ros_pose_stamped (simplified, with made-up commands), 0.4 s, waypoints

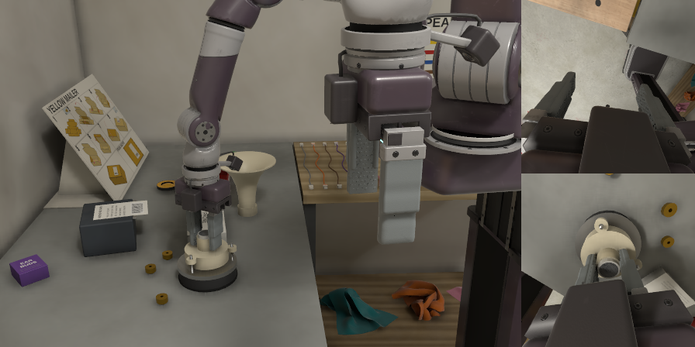R 449 -54 902, 1 0 -100, 82 -57 1, 34. L 277 461 1195, -1 0 -100, 0 -100 0, 94. Base. Camera 416 905 1399, -7 -93 -36, -100 9 -3
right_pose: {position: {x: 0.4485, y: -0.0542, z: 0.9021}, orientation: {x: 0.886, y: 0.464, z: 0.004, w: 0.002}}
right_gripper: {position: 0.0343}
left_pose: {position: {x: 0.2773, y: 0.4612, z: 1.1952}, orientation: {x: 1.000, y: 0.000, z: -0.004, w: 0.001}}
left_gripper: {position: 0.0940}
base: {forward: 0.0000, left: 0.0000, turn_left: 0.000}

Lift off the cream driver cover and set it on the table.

right_pose: {position: {x: 0.4475, y: -0.0503, z: 0.9393}, orientation: {x: 0.883, y: 0.470, z: 0.004, w: -0.002}}
right_gripper: {position: 0.0246}
left_pose: {position: {x: 0.2765, y: 0.4611, z: 1.1955}, orientation: {x: 1.000, y: 0.000, z: -0.003, w: 0.001}}
